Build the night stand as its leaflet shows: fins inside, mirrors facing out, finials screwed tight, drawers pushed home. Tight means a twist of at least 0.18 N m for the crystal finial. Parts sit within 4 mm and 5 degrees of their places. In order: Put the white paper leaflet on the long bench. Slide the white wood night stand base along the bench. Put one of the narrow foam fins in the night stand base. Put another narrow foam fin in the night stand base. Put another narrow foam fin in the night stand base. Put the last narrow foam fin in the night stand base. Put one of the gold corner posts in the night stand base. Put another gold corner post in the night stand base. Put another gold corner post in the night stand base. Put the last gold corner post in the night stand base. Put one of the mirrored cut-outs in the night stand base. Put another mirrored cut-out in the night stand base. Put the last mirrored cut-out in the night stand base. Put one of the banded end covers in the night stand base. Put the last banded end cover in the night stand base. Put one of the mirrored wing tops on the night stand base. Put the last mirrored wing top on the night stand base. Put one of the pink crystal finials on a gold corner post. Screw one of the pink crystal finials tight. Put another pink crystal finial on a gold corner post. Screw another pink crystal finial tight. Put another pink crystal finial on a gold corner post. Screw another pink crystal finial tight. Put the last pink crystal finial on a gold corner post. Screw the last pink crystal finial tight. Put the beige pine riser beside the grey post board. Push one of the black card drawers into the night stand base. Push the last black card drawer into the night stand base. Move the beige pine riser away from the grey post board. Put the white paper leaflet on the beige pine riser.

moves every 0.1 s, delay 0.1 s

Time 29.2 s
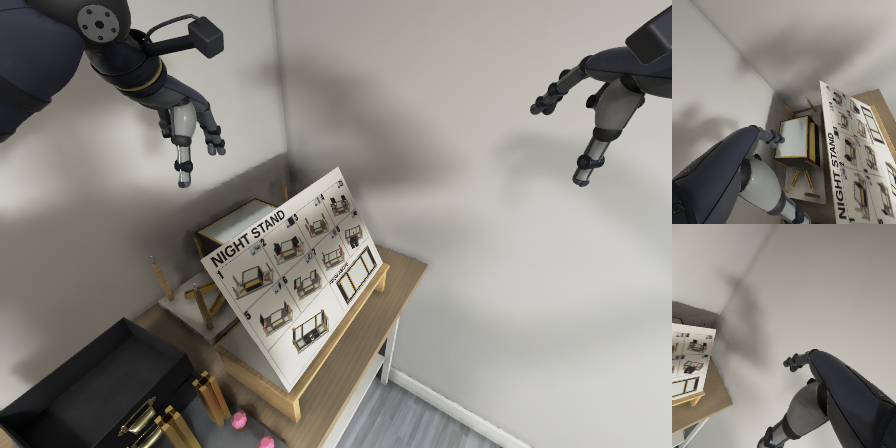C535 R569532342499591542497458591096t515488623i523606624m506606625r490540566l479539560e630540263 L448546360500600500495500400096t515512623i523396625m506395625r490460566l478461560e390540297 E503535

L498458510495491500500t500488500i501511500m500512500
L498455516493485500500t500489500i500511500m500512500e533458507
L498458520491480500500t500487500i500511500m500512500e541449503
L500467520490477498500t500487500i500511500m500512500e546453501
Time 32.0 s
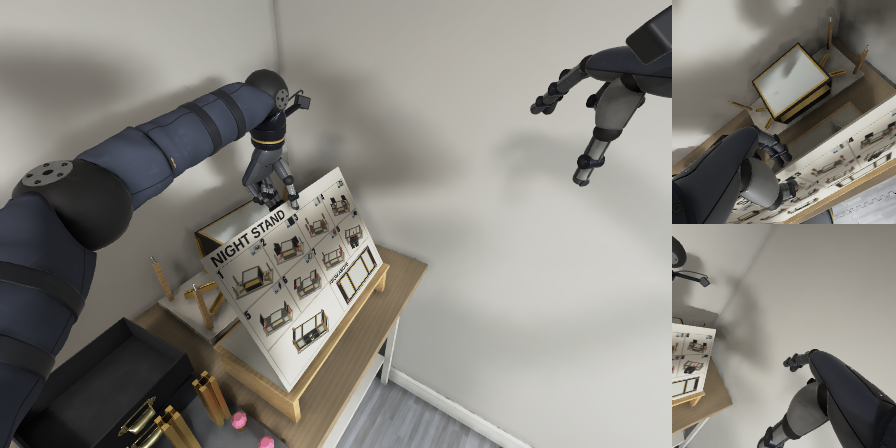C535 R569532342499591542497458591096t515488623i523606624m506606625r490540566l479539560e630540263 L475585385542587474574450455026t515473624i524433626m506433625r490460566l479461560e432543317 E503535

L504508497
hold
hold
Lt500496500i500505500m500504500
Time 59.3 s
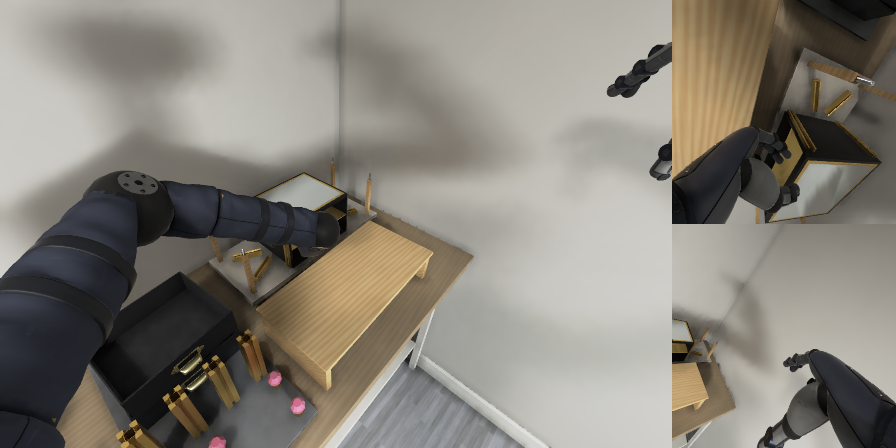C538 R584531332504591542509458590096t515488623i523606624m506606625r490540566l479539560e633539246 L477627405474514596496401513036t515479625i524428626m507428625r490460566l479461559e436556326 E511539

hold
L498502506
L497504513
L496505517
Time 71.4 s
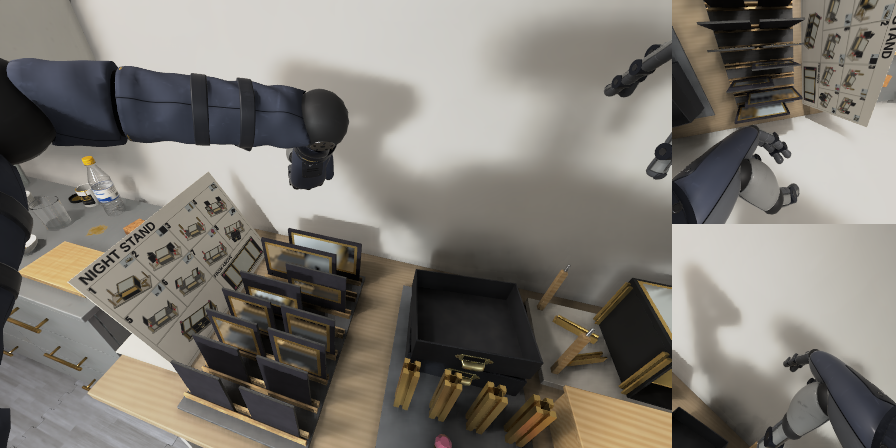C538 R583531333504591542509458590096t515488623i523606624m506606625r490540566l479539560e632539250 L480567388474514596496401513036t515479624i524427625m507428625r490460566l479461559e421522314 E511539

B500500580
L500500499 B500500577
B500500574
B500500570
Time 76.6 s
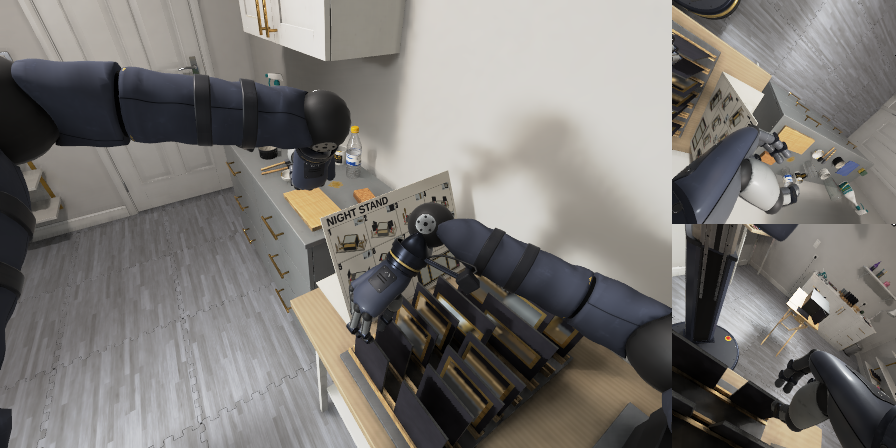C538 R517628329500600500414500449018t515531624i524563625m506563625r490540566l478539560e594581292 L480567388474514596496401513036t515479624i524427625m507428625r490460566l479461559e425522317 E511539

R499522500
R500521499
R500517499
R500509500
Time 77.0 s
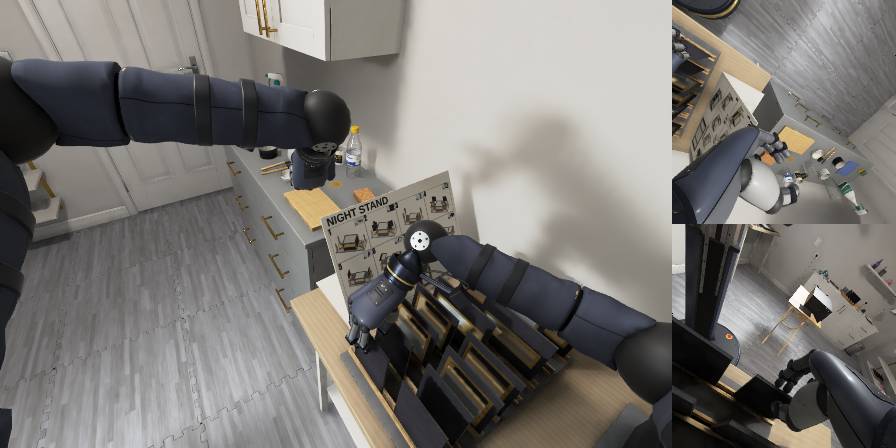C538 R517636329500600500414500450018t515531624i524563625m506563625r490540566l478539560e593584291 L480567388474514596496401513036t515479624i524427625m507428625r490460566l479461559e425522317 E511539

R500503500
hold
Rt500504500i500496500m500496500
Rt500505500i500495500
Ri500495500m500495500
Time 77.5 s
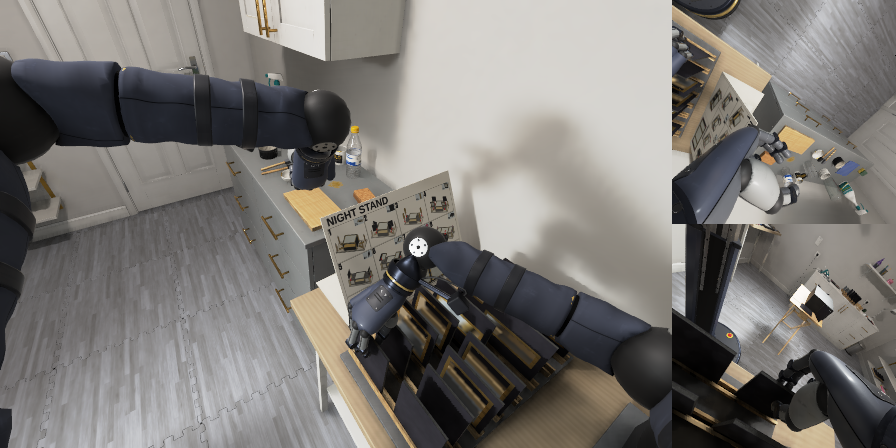C538 R517638329500600500414500449016t515531624i524562625m506562625r490540566l478539560e593586291 L480567388474514596496401513036t515479624i524427625m507428625r490460566l479461559e425522317 E511539

Rt500504500i500495500m500495500
Rt500504500i500495500m500495500
Rt500504500i500494500m500495500
Rt500501500i499495500m500495500
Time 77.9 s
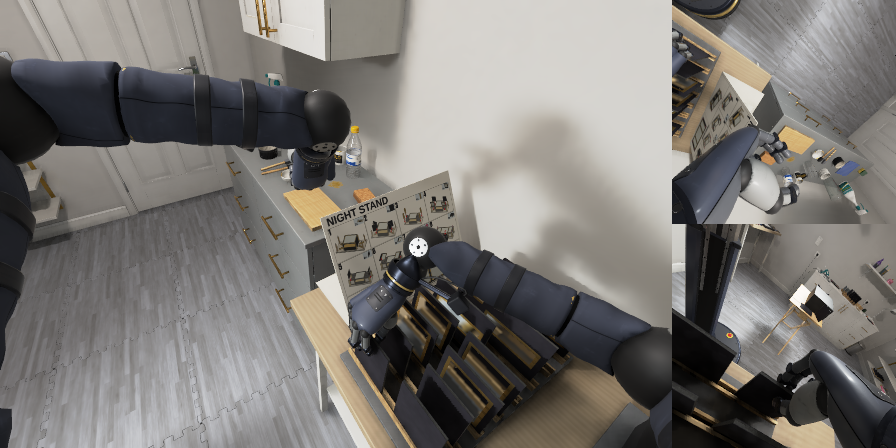C538 R517638329500600500414500449003t515537624i524555626m506555625r490540566l478539560e593586291 L480567388474514596496401513036t515479624i524427625m507428625r490460566l479461559e425522317 E511539

Rt500503499i499498499m500499499
Rt501509497i499497498m500498498r500501498l501500498
Rt501511496i499498498r500500497
Rt501510497i499496498m500496498r500500497l501500497
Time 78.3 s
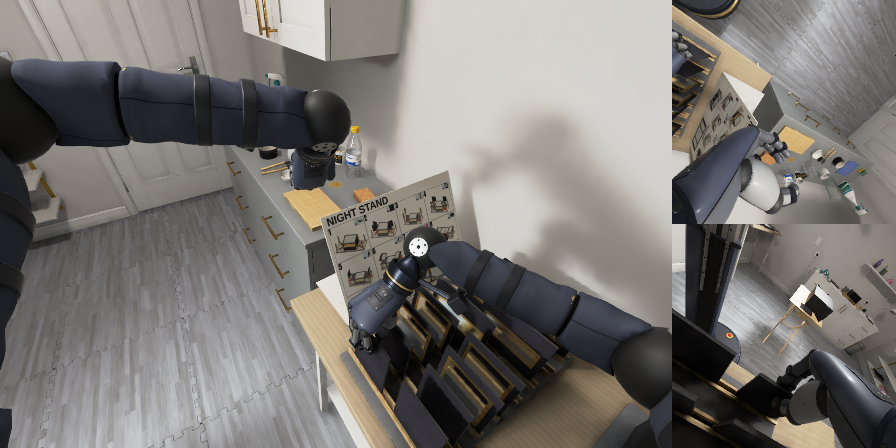C538 R517638329500600500414500449002t515538624i524554626m506554625r490541565l479539559e593586291 L480567388474514596496401513036t515479624i524427625m507428625r490460566l479461559e425522317 E511539

Rr500500497
Ri499495498r500500497l501500498
Rr500500497l501500498
hold
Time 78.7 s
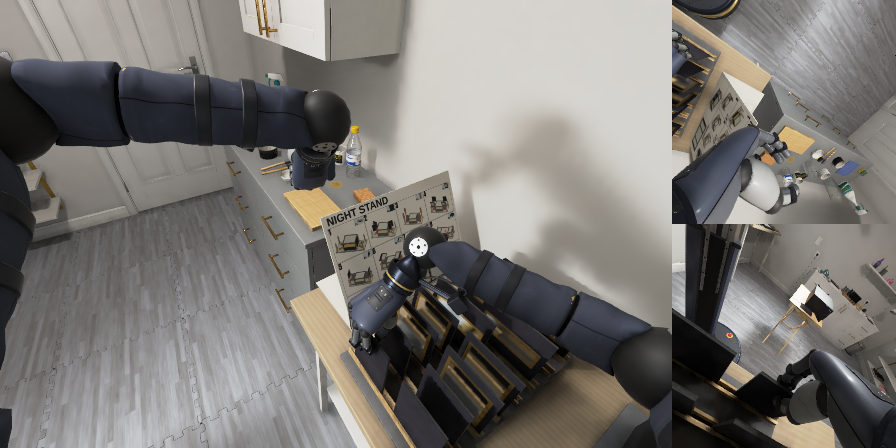C538 R517638329500600500414500449001t515538624i524554625m507554625r490540562l479539556e593586291 L480567388474514596496401513036t515479624i524427625m507428625r490460566l479461559e425522317 E511539

Rr500500497l500500498 E498500
E485500
Ri499495499r500501498l500500498 E459499
E426497
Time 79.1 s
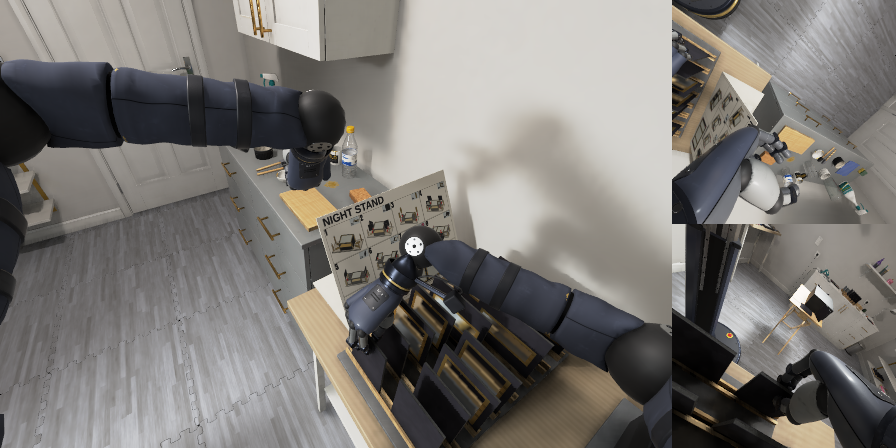C538 R511638330500600500417500445001t515538624i524554625m507554625r491540558l479539553e589586296 L471567386469514594495401513036t515479624i524427625m507428625r490460566l479461559e420522312 E508539

E394496
Rr499501499l500501499 E369495
E353495
E349494
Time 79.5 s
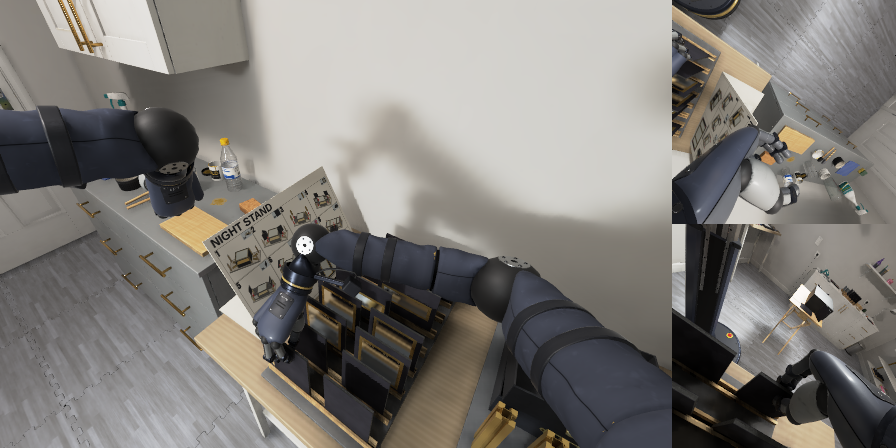C537 R469638326500600500447500415001t515538624i524554626m507554625r490541557l479540552e554586327 L409568361433514573491401510036t515479624i524427625m507428625r490460566l479461559e393522272 E483538

Rr500501499l500501499 E357495
E377495
E405497
E441498
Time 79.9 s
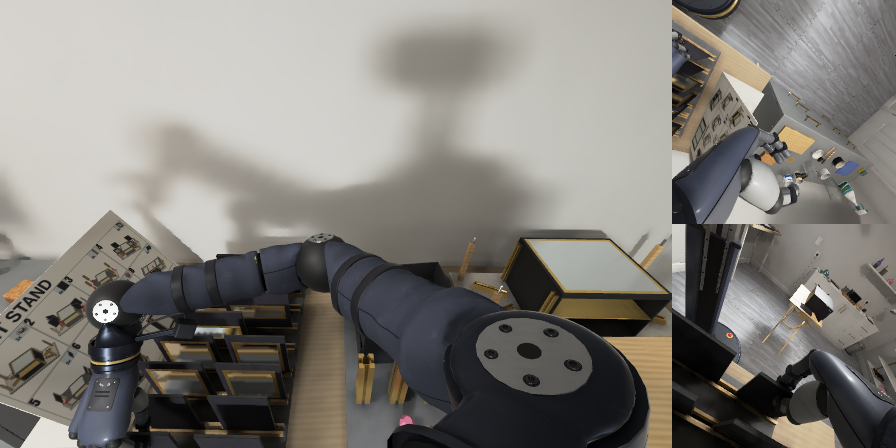C536 R420639291500600500504500400001t515538624i524554626m507554625r490542556l478541551e489587340 L351568287403514522487401503036t515479624i524427625m507428625r490460566l479461559e387523204 E449536

hold
hold
hold
hold
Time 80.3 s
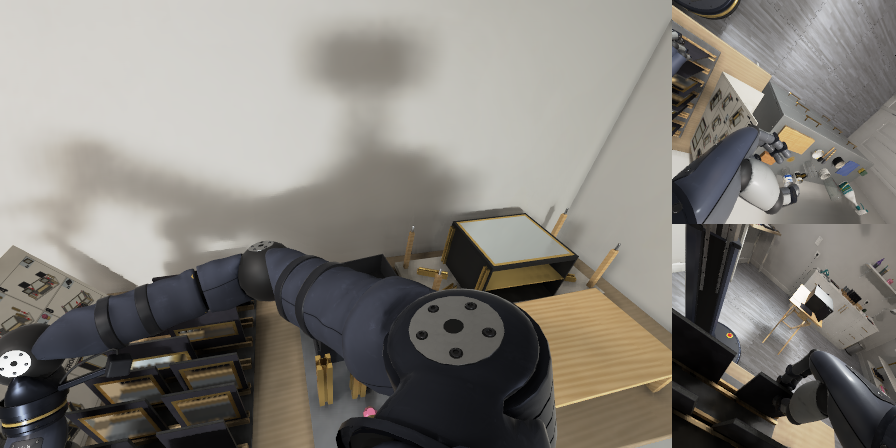C536 R411639279500600500519500402001t515538624i524554626m507554625r490542556l478541551e473587337 L344568264401514508486401501036t515479624i524427625m507428625r490460566l479461559e392523187 E440536

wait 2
R500490500
R500479500
R500465500e497481506
R500453500e496475507
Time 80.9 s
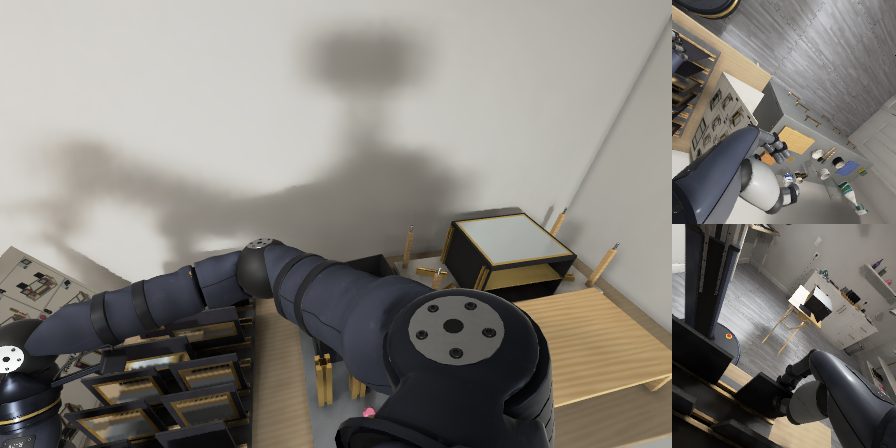C536 R411633279500600500519500402001t515538624i524554626m507554625r490542556l478541551e472583338 L344568264401514508486401501036t515479624i524427625m507428625r490460566l479461559e392523187 E440536

R500443500e495472506
R501439500e494471504
R500437500e494470502
R502440502500502500500e495470502
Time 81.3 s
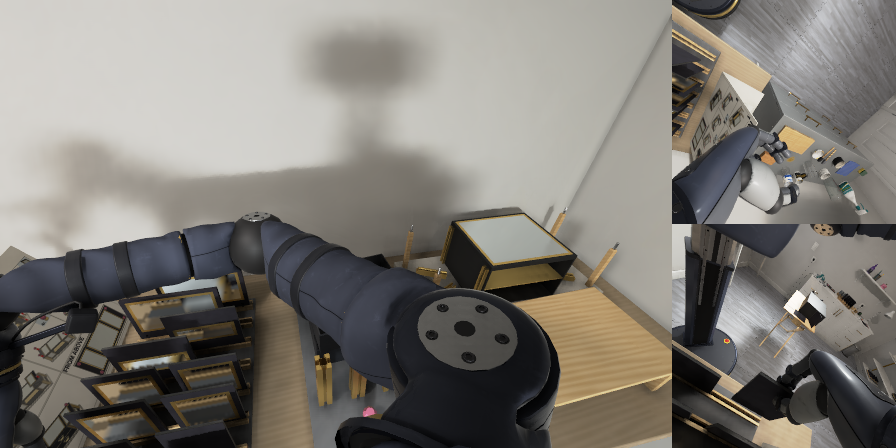C536 R411608279500600500519500402001t515538624i524554626m507554625r490542556l478541551e470570340 L344568264401514508486401501036t515479624i524427625m507428625r490460566l479461559e392523187 E440536

R513455510500512500500
R526473521500524499500
R539487532500531499500
R547494539499532500500
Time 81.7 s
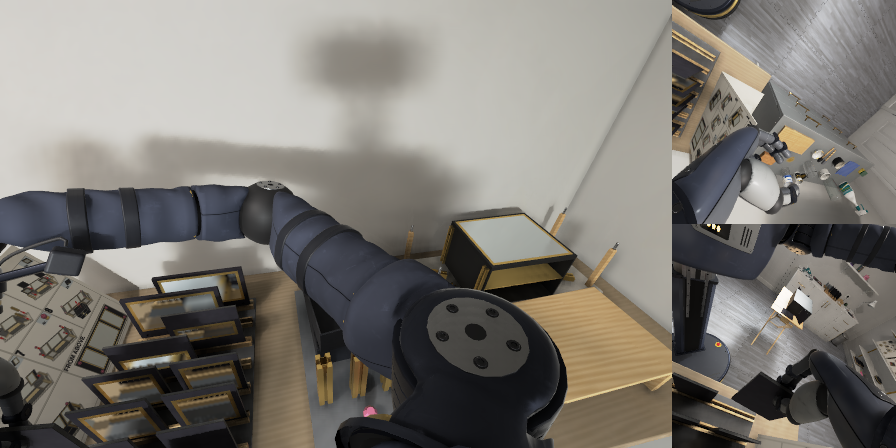C536 R419591285500600501495501400001t515538624i524554626m507554625r490542556l478541551e484564352 L344568264401514508486401501036t515479624i524427625m507428625r490460566l479461559e393523188 E440536

R550498541499532500500e581496532
R549499539500531500500e584492523
R548498538500530500500e586491513
R548498539500529499500
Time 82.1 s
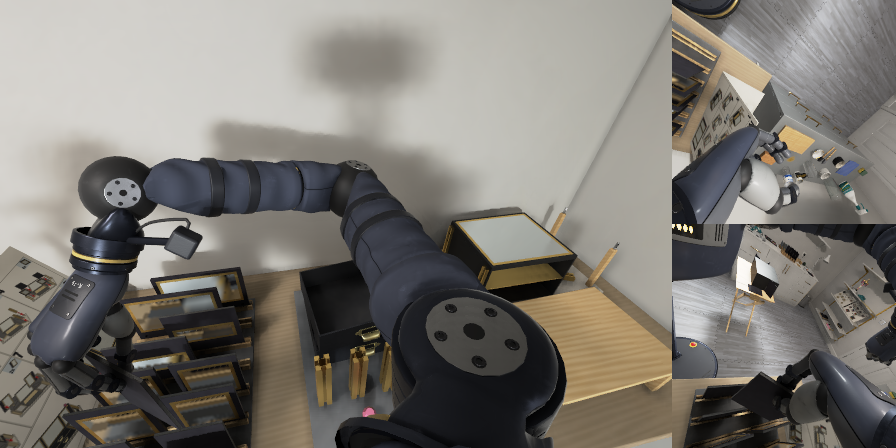C536 R439590302499600500450500413001t515538624i524554626m507554625r490542556l478541551e520561362 L344568264401514508486401501036t515479624i524427625m507428625r490460566l479461559e392523187 E440536

R549499540500528499500
R549499541500528499500
R549499541500528499500
R549499540500528500500
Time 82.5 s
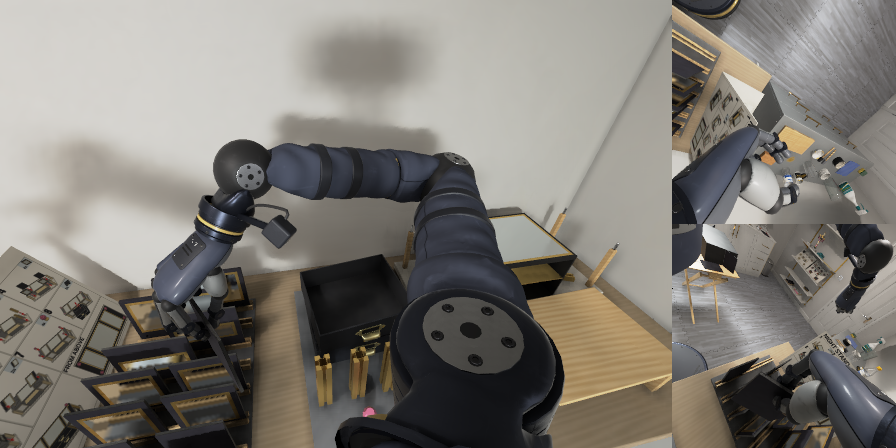C536 R460590319500600500418500442001t515538624i524554626m507554625r490542556l478541551e557557355 L344568263401514508486401501036t515479624i524427625m507428625r490460566l479461559e392523187 E440536

R549499539500528500500e573487456
R549499539500527499500
R549499540500527499500
R548500541500528499500
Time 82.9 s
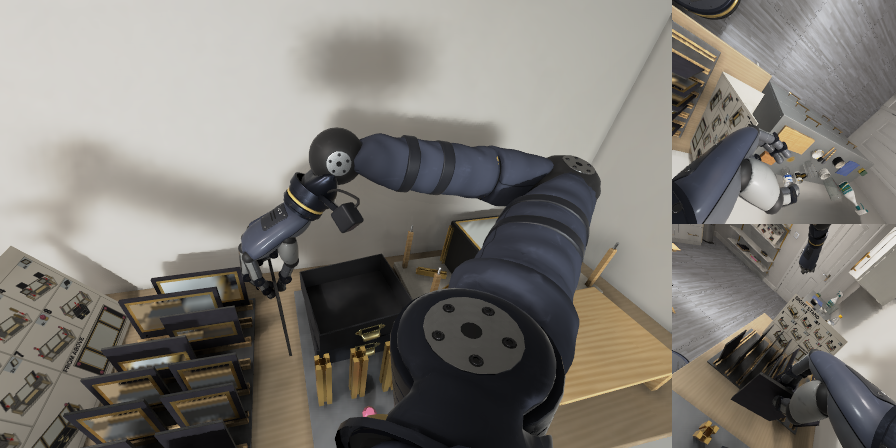C536 R478589334499600500403499475001t515538624i524554626m507554625r490542556l478541551e580553340 L344568264401514508486401501036t515479624i524427625m507428625r490460566l479461559e392523187 E440536

R548500540500528499500
R549499540500527499500e528495455
R549499540501527500500e521497459
R548500540501528500500e517498464
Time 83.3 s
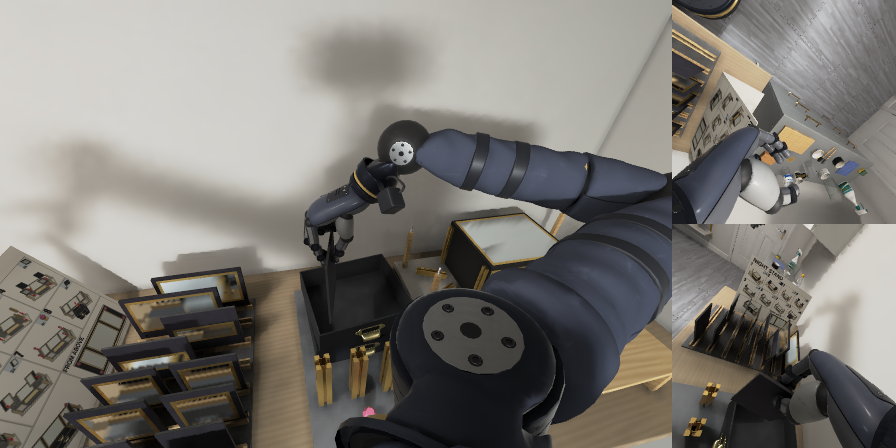C536 R502589354500600499402500521001t515538624i524554626m507554625r490542556l478541551e598549315 L344568264401514508486401501036t515479624i524427625m507428625r490460566l479461559e392523187 E440536

R548500540500528499500
R549499540500528499500
R549499540501528499500
R548500540501528499500
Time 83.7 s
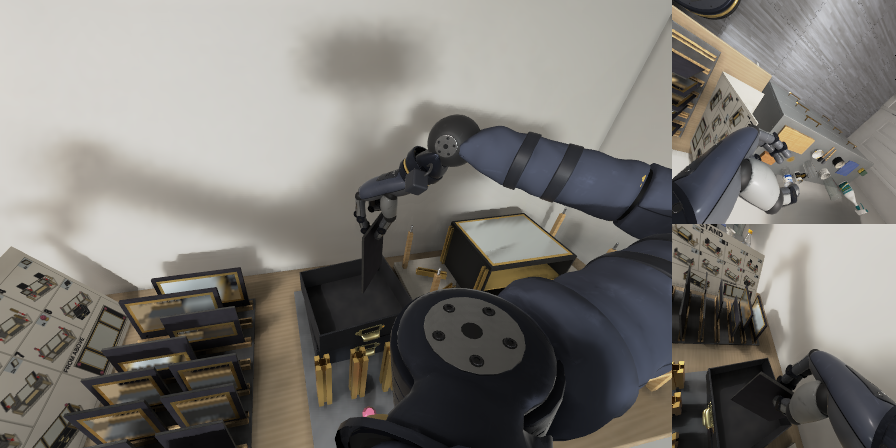C536 R523589371500600500419500559001t515538624i524554626m507554625r490542556l478541551e602546304 L344568264401514508486401501036t515479624i524427625m507428625r490460566l479461559e392523187 E440536

R548500540500528500500
R548500540500528500500
R549500541501529499500e497491503
R548500541501530499500
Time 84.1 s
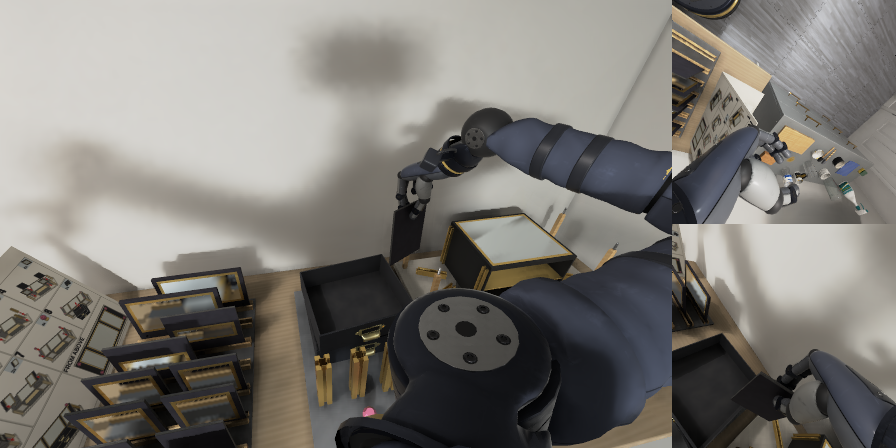C536 R544589388499600499451500587001t515538624i524554626m507554625r490542556l478541551e602542302 L344568264401514508486401501036t515479624i524427625m507428625r490460566l479461559e392523187 E440536

R548500540500531499500
R547499539500531499500
R544500538501532499500
R539502534501531500500t502509497r500501500l500501500
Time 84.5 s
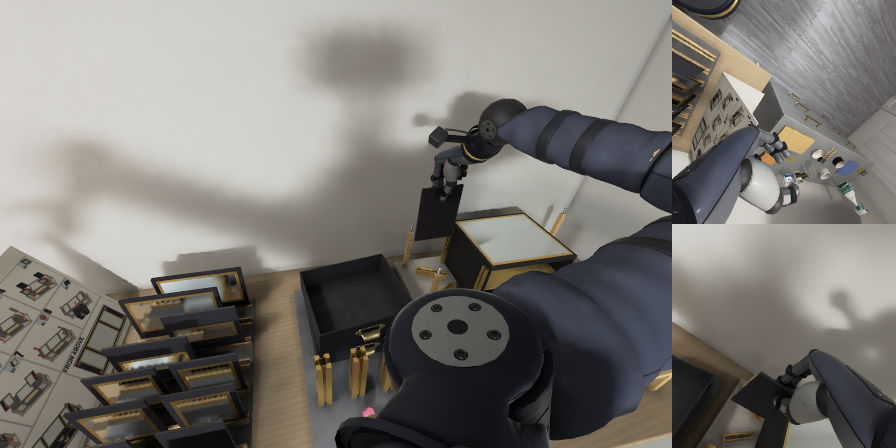C536 R565589405500600499494501600001t515538624i524554626m507554625r490542556l478541551e599536308 L344568264401514508486401501036t515479624i524427625m507428625r490460566l479461559e392523187 E440536

R525514523500523500500
R511528511500514499500
R502538504501506499500
R500543501
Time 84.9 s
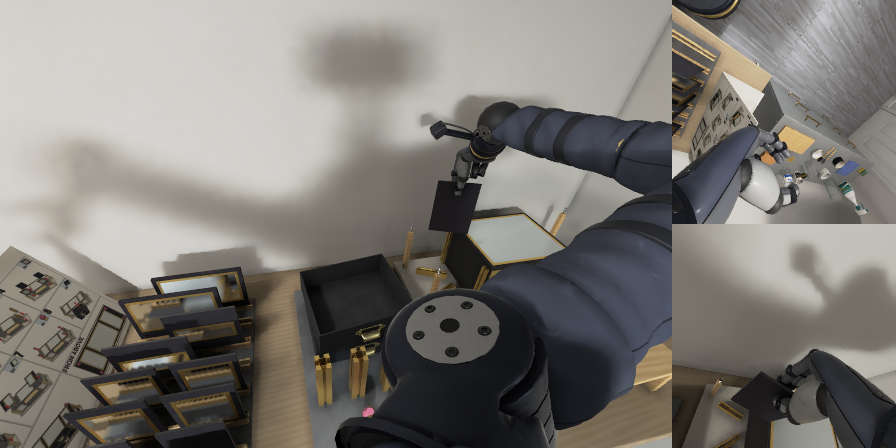C536 R575597413500600500524500597001t516538624i524554626m507554625r490543556l478542551e596537314 L344568264401514508486401501036t515479624i524427625m507428625r490460566l479461559e392523187 E440536

R499545500500500500500
R499545500e498513510
R499545500e498514510
R499543499e497513511
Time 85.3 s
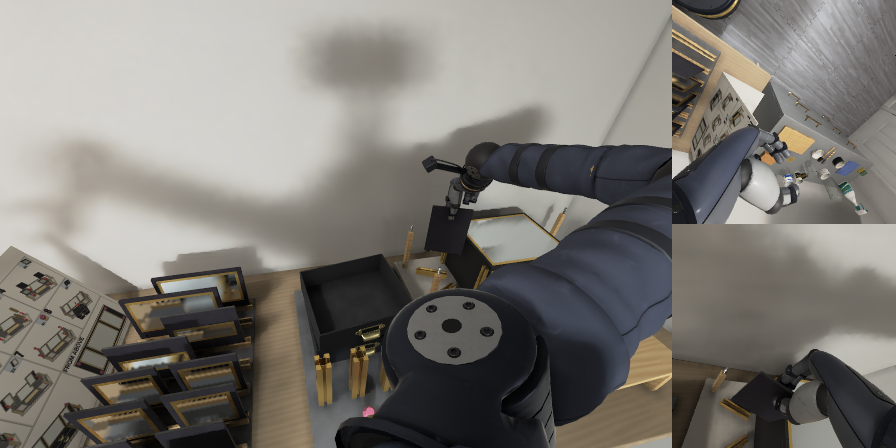C536 R575616414500600500524500597001t516538624i524554626m507554625r490543556l478542551e595542319 L344568264401514508486401501036t515479624i524427625m507428625r490460566l479461559e392523187 E440536

R500534499
R500524500
R500512500
R500504499
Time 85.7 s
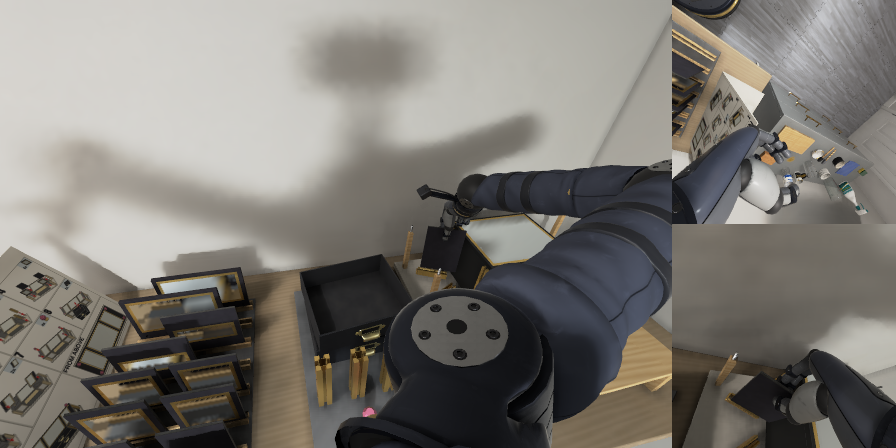C536 R575630414500600500524500597001t516538624i524554626m507554625r490543556l478542551e594545322 L344568264401514508486401501036t515479624i524427625m507428625r490460566l479461559e392523187 E440536

R500500499
hold
hold
hold
R502501500503501501500
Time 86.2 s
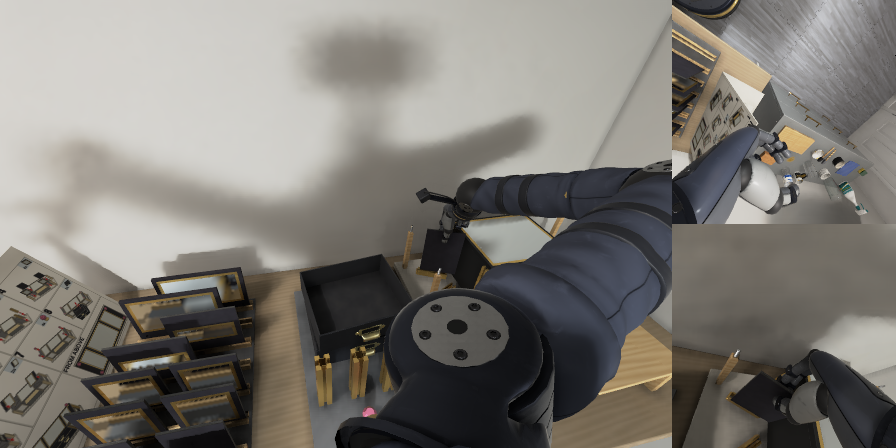C536 R575630414500600500524500597001t516538624i524554626m507554625r490543556l478542551e594545322 L344568264401514508486401501036t515479624i524427625m507428625r490460566l479461559e392523187 E440536

R503502499505501503500
R503503498505501504500
R503503498504501504500
R501504499
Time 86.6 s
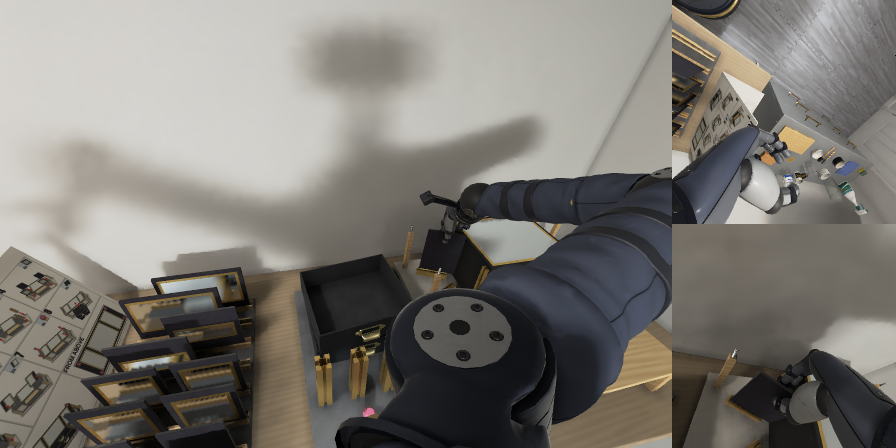C536 R576631413496600506526495596001t516538624i524554626m507554625r490543556l478542551e596547319 L344568264401514508486401501036t515479624i524427625m507428625r490460566l479461559e392523187 E440536

R500505500
R499505501500500499500
R499505500500500498500
R498506500499500497500
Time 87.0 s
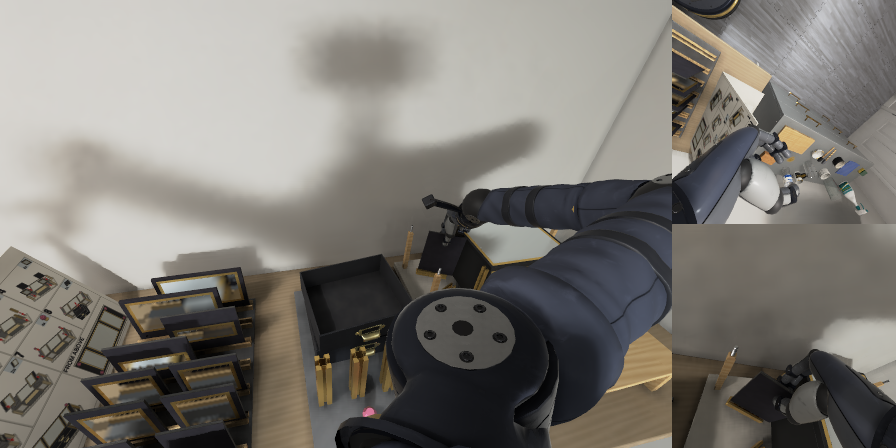C536 R576633413495600507526494596001t516538624i524554626m507554625r490543556l478542551e596548320 L344568264401514508486401501036t515479624i524427625m507428625r490460566l479461559e392523187 E440536

R497506501499500496500
R498507501
R498507500
R499504499500500499500
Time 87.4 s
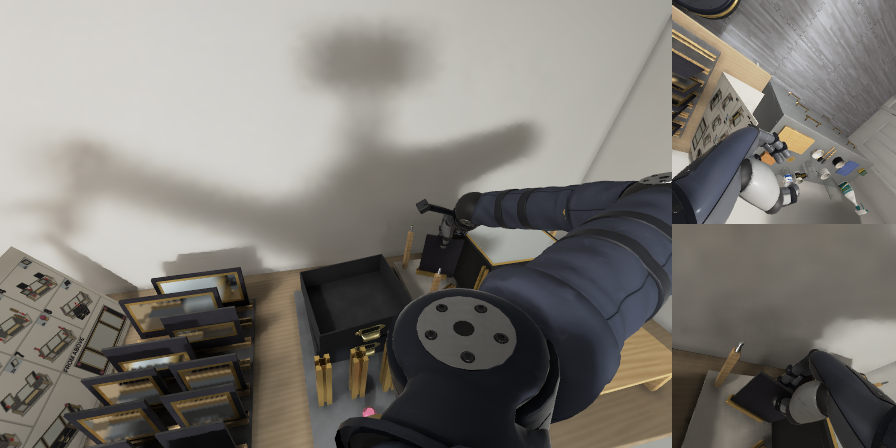C536 R575636414499600506526494596001t516538624i524554626m507554625r490543556l478542551e595549322 L344568264401514508486401501036t515479624i524427625m507428625r490460566l479461559e392523187 E440536

R500501499
hold
hold
Rt501506499i499497499m499497499
